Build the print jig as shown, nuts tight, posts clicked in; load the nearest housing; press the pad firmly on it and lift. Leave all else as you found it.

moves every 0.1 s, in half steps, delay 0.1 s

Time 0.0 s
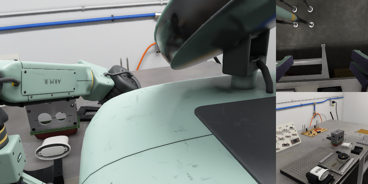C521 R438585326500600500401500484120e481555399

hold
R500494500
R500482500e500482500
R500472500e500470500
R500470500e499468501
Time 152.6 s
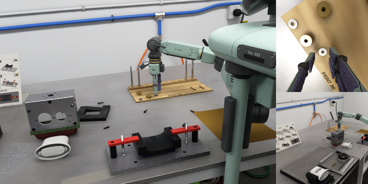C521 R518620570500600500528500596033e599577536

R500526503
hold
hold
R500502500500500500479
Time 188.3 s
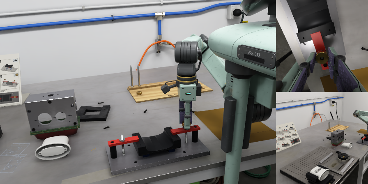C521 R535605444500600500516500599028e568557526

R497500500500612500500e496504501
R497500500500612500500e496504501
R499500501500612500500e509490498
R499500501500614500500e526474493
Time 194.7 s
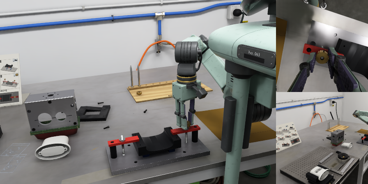C521 R534605444500600500409500459028e568558527

R499500499500614500500e494502500
R499500499500614500500e504492496
R499500499500614500500e507490496
R497500500500614500500e501496499
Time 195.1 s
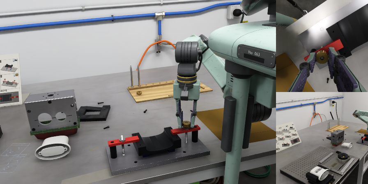C521 R535605444500600500408500539028e568558527

R497500500500612500500e497502500
R497500500500614500500e496504501
R497500500500614500500e496504501
R497500500499614501500e497506503
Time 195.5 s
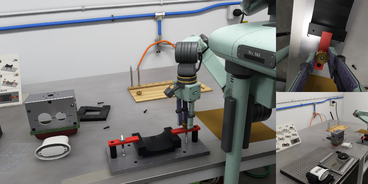C521 R535605444500600500465500594028e568557526

R497500500499612501500e499504501
R497500500500612500500e497504503
R497500500500612500500e496504501
R497500500500614500500e503498500
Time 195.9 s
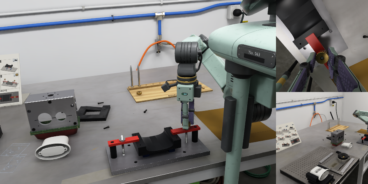C521 R535605443500600500543500590028e568557526

R499500501500614500500e510492499
R499500501500614500500e514488498
R499500501500614500500e526474493
R499500501500604500500e543456485
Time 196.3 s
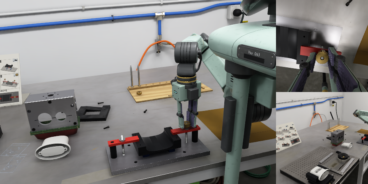C521 R534605443500600500596500530028e569556526

R499500501501568501500
hold
hold
hold
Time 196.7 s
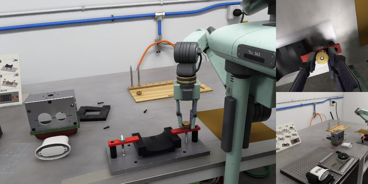C521 R534605443500600500599500490028e576549524

R499500501500500500510
hold
hold
hold
hold
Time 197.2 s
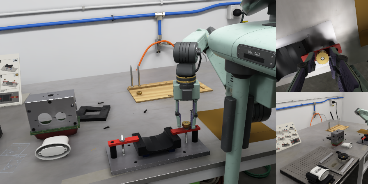C521 R534605444500600500599500489038e576549524

hold
R500500500500476500500
R500500500500432500500e454548517
R500500500500400500500
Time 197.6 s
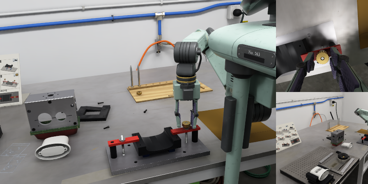C521 R534605444500600500600500502038e575550524

R500500500500390500500e423578515
R501500499500390500500
R500502500501388501500e453548502
R500502500501386501500e485514498
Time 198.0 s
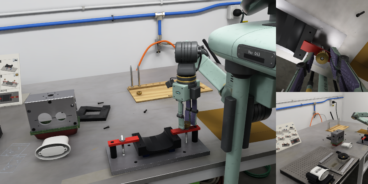C521 R534605444500600499569500573038e560566528

R500500500500388500500e497500497
R500498500500386500500e494506500
R500500500500388500500e496504498
R500500500500388500500e501496499
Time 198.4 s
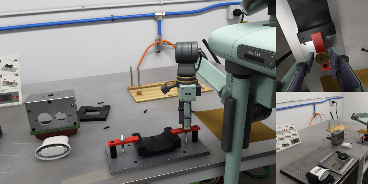C521 R534605444500600500494500600038e557569528

R500500500500388500500e504494499
R500500500500386500500e504494499
R500500500500388500500e503496500
R500500500500388500500e494504500
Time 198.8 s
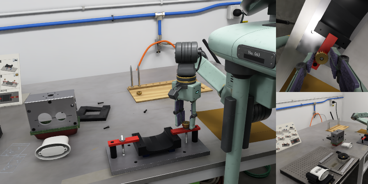C521 R534605444500600500424500565038e558568528

R500500500500386500500e494506500
R500500500500386500500e499502499
R500500500500388500500e503496500
R500500500500388500500e503496500
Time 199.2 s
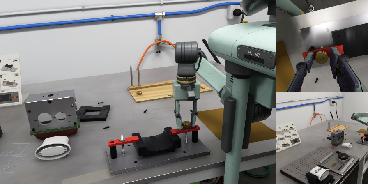C521 R534605444500600500401500490038e557569527

R500500500500386500500e503496500
R500500500500388500500e506496500
R500500500500388500500e496504501
R500500500500386500500e492508500
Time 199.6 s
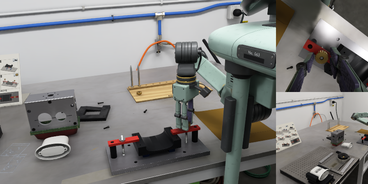C521 R534605444500600500439500421038e558568527

R500500500500386500500e497502500
R500500500500386500500e503498500
R500500500500388500500e503496500
R500500500500390500500e500500500
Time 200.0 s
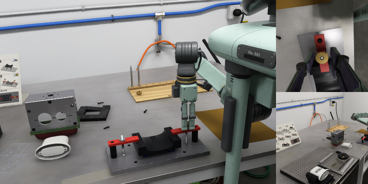C521 R534605444500600500516500401038e557569528

R500500500500388500500e475528499
R500500500500412500500
R499500499500452500500
hold
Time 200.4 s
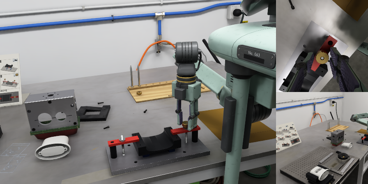C521 R534605444500600500575500434038e553573527

hold
R500500500500502500483
hold
hold
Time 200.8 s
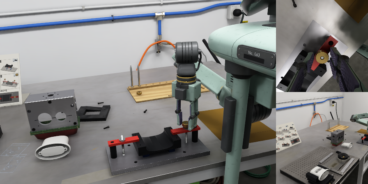C521 R534605443500600500576500435036e551574527

hold
hold
hold
hold
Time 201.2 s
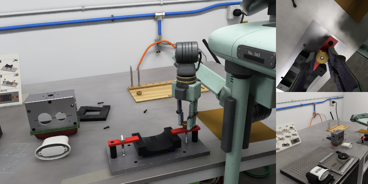C521 R534605443500600500576500435028e551574527

R501500501500500500490
R501500501500524500500
R501500501500566500500
R500500500500600500500e569426503
R500500500500610500500
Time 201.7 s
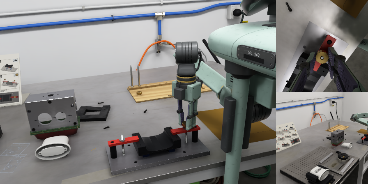C521 R534605444500600500561500420028e555570527

R500500500500612500500e566432492
R500500500500614500500e536462492
R500500500500612500500e510488496
R501500499500614500500e497502500
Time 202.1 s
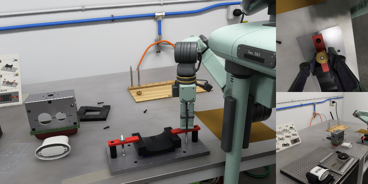C521 R534605444500600500485500401028e568558527

R500500497500612500500e494502500
R500500497500612500500e494502500
R499500499500612500500e494502500
R499500499500614500500e494504500
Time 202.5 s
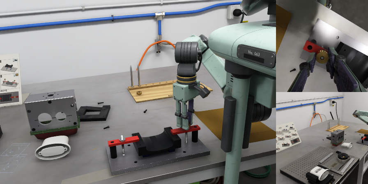C521 R534605444500600500418500443028e568558527

R499500499500612500500e494504500
R497500497500610500500e494502500
R497500497500612500500e501494499
R497500497500614500500e504492499
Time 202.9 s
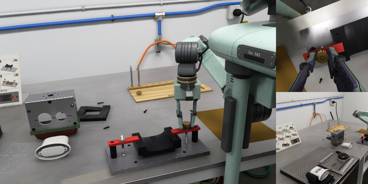C521 R535605444500600500402500520028e567558527

R496500498499614501500e504496499
R496500498499614501500e500502500
R496500498499614501500e497504503
R496500498499612501500e496506501
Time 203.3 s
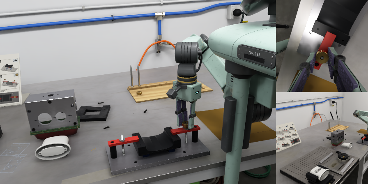C521 R535605444500600500448500585028e568557526

R497500500499610501500e497506503
R496500501499612501500e499506501
R496500501500612500500e497506503
R496500501500612500500e500502500
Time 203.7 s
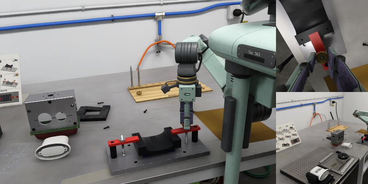C521 R535605443500600500526500597028e568557526

R496500501501612501500e504496502
R497500503501614501500e506496500
R497500503501614501500e523478496
R499500501501612501500e550450484
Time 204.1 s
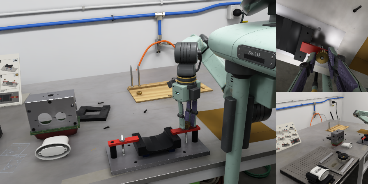C521 R534605443501600500588500548028e568557526

R499500501501590501500
R499500501501548501500
hold
hold
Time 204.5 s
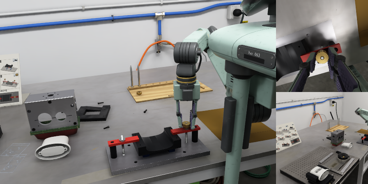C521 R534605443500600500599500489028e577548523

R499500501501498501510
hold
hold
R500500500500500500500
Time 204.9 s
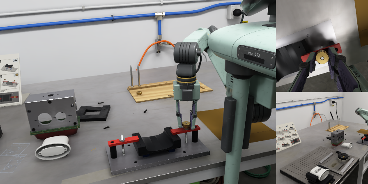C521 R534605443500600500599500489032e577548523

R500500500500494500500
R500500500500456500500e468532515
R500500500500414500500
R500500500500392500500e426576523
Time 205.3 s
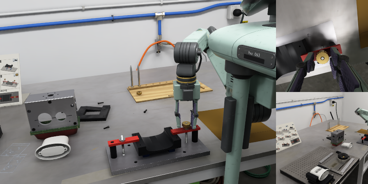C521 R534605444500600500600500501038e574551524

R500500500500390500500
R500500500500386500500
R500502500500388500500e457542500
R500502500500388500500e487510498
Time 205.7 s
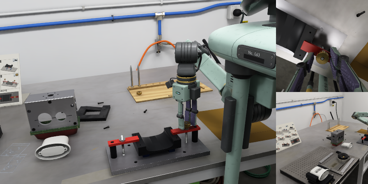C521 R534605444500600500569500572038e560566528

R501500499501386501500e496500498
R500500500501386501500e493504498
R500500500500390500500e496504498
R500500500500390500500e503498500
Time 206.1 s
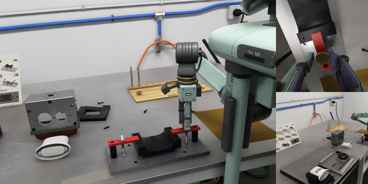C521 R534605443500600500495500600038e557569528

R500500500500388500500e506494500
R500500500500388500500e504494499
R500500500500386500500e503498500
R500500500500388500500e497504500
